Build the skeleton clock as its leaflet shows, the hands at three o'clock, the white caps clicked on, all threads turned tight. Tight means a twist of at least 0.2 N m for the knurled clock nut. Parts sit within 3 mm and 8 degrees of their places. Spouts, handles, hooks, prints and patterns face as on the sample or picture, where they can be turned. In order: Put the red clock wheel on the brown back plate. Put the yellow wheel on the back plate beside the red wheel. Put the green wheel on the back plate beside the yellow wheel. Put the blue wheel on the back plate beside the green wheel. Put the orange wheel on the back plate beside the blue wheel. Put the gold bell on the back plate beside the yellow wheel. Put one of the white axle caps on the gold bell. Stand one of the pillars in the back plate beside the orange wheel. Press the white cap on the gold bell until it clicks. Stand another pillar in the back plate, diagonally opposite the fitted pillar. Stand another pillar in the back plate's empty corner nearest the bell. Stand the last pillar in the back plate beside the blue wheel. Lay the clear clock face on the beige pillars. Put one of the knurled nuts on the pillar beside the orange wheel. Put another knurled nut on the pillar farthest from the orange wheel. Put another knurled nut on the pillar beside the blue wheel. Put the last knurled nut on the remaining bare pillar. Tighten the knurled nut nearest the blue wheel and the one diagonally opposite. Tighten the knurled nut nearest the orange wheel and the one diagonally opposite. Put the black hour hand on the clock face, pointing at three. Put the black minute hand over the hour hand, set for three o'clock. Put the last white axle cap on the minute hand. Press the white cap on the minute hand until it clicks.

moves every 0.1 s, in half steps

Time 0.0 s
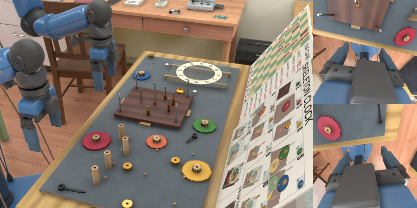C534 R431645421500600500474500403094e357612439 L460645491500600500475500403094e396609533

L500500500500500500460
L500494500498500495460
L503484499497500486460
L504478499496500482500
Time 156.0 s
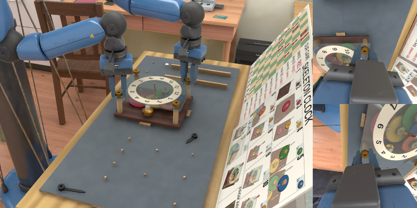C534 R471649480500600500600500500024e396607482 L528649502500600500582500442024e466585550

R503504503500600500500 L502504501500600500500
R504504501500602500500 L502504501499602502500
R504504501500602500500 L502504501499602502500
R504504501500600500500 L502504501500600500500
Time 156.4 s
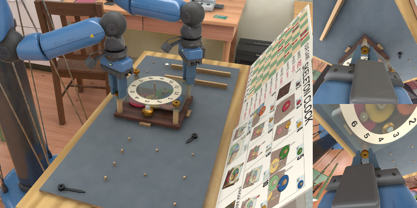C534 R471649480500600500571500430024e396607482 L528649502500600499518499402024e466585550

R504504501500600500500 L502504501500602500500
R504504501500602500500 L502504501502602501500
R504504501500602500500 L502504501502600501500
R504504501500602500500 L502504501500600500500
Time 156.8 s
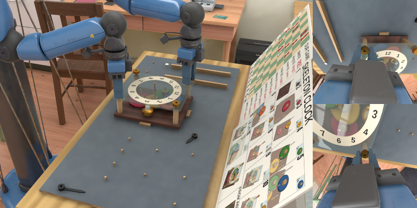C534 R471649480500600500501500400024e396607482 L528649502500600500444500417024e466585550

R504504501500600500500 L502504501500602500500
R504504501500600500500 L502504501502602501500
R504504501500602500500 L502504501502602501500
R504504501500602500500 L502504501499600502500
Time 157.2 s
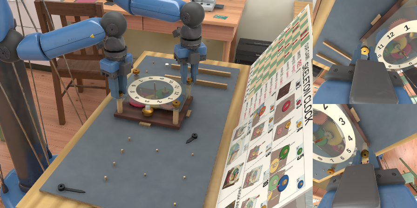C534 R471649480500600500430500428024e396607482 L528649502500600500402500481024e466584550

R504504501500600500500 L502504501499600502500
R504504501500600500500 L502504501500602500500
R504504501500602500500 L502504501500602500500
R504504501500602500500 L502504501500600500500
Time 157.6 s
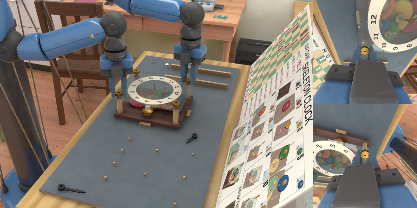C534 R471649480500600500400500498024e396607482 L528649502500600500417500555024e466585550

R504504501500602500500 L502504501500600500500
R504504501500600500500 L502504501500602500500
R504504501500600500500 L502504501500602500500
R504504501500602500500 L502504501501600503500
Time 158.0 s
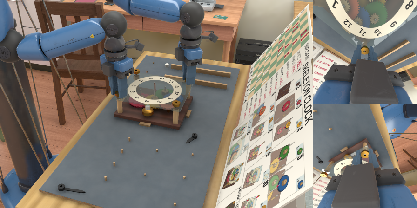C534 R471649480500600500427500568024e396607482 L528649502501600500480500598024e466585550

R504504501500602500500 L502504501501600503500
R504504501500594500500 L502504501500594500500
R504504501500556500500 L502504501500558500500
R504504501500518500500 L502504501500520500500
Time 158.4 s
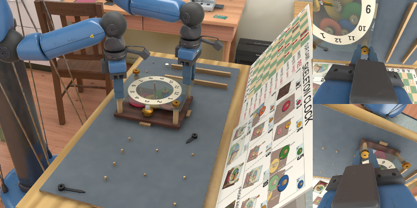C534 R471649480500600500482500598024e396607482 L528649502501600500542500591023e466585550

hold
hold
R504504501500492500510 L502504501499492502510
R504504501500480500508 L502504501499478502508
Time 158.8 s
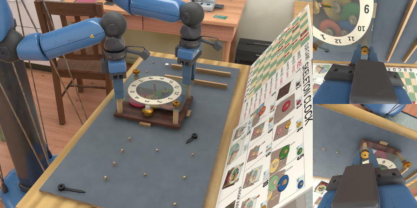C534 R471649480500600500481500598024e396607482 L528649502500600500541500591023e466585550

R504504501500448500500 L504504501500444500500
R504504501500414500500 L504504499500414500500
R501504503500402500500 L504504499500402500500
R501504503500400500500 L504504501500400500500
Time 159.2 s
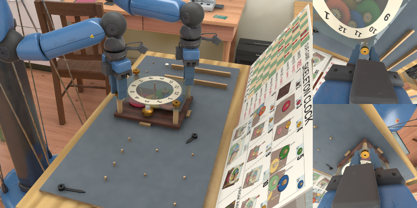C534 R471649480500600500432500573032e395607482 L528649502500600500485500599031e466585550

R504502501500398500500 L504504501500398500500
R504502501500398500500 L504502501499398502500
R504504501500400500500 L504502501499400502500
R502504501499400502500 L504504501500400500500
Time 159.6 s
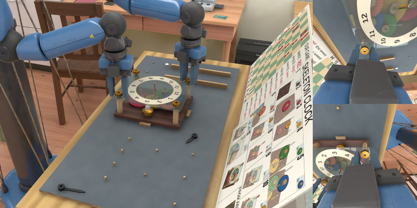C534 R471649480500600500400500504032e396607482 L528649502500600500420500560031e466584550

R502502501499398502500 L504506501502398501500
R504502501500400500500 L502504501500400500500
R504504501500400500500 L503504499500400500500
R502504501500400500500 L502504501499400502500
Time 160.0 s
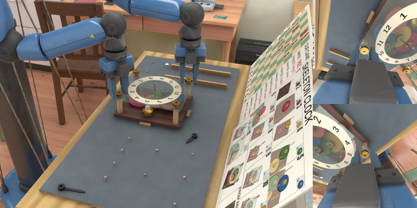C534 R471649480500600500426500432032e396607482 L528649502500600500401500487031e466584550

R503502503500398500500 L504502501500398500500
R504502501500398500500 L504504501500398500500
R504504501500400500500 L504506501500400500500
R504504501500400500500 L504504501500400500500
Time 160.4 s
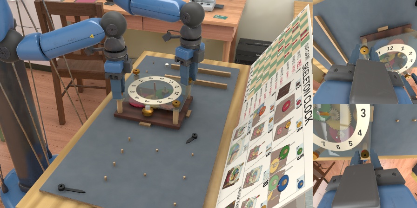C534 R471649480500600500495500400032e396607482 L528649502500600500439500421031e466584550

R504504501500400500500 L504504501500400500500
R504502501498398499500 L502504501500398500500
R502502501498398499500 L504504501500398500500
R501504503500400500500 L504504499500400500500
